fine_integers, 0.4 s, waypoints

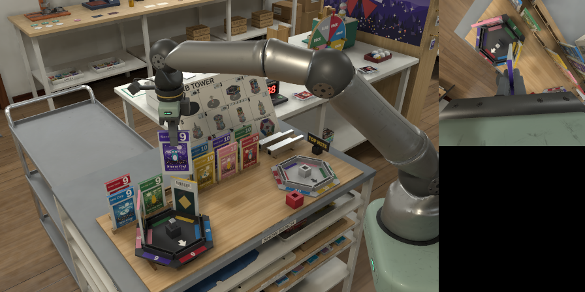R 653 -9 1182, 0 0 -100, 13 -99 0, 6. Base. Camera 389 890 1741, 14 -84 -53, -99 -15 -2
65331,-858,118227,31322,2071,-37,612,0,0,0

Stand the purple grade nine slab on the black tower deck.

66841,11660,109017,31248,-3429,-105,0,2,2,0
